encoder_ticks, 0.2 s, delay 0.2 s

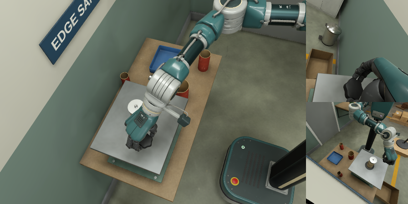R joints 88 -6 -92 70 77 -53 18, 531 295 1010, 0 -1 -100, 47 88 -1, 42, tips 15 17 124, 24 73 125, 6 74 125, -10 43 56, -22 42 51. Torso joints 732. Base. Camera 345 520 1758, 25 -43 -87, -92 -38 -8
3047,1979,1006,2846,2926,1448,2254,42,15,17,124,24,73,125,6,74,125,-10,43,56,-22,42,51,732,0,0,2048

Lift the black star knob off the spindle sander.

2956,1965,994,2839,2786,1464,2349,27,16,34,121,23,65,124,6,65,123,-10,43,55,-22,42,51,730,0,0,2048
